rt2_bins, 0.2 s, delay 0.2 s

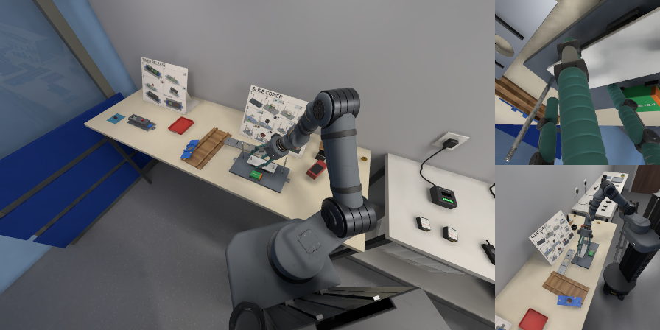R 544 -29 51, 36 44 -83, -53 -63 -56, 78. Base. Head -13 54. Camera 12 152 759, 58 -14 -80, -23 -97 0

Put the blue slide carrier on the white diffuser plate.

0 124 124 140 128 128 128 101 128 128 128 128 128
